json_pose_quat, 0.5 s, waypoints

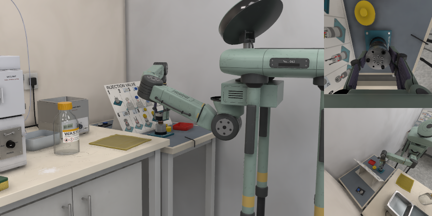R 667 -343 108, 0 0 -100, -98 22 0, 54. Base. Camera -141 1464 477, 40 -90 -16, -91 -40 0
{"arm": {"position": [0.667, -0.343, 0.108], "rotation": [0.000, 0.625, -0.781, -0.001], "gripper": 0.054}, "base": [0.000, 0.000, 0.000]}

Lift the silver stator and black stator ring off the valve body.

{"arm": {"position": [0.619, -0.383, 0.126], "rotation": [0.000, 0.624, -0.781, 0.000], "gripper": 0.046}}
